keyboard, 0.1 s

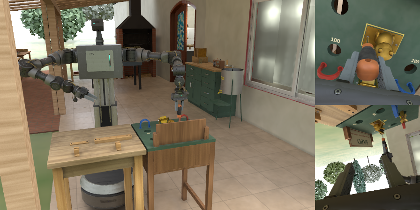R -460 474 1828, 90 42 -12, 14 0 99, 51. L 154 567 1859, 0 100 0, -94 0 -35, 32. Base. Camera 747, 0 28 96, 100 1 0

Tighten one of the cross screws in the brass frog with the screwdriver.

L> f1 e3 x32
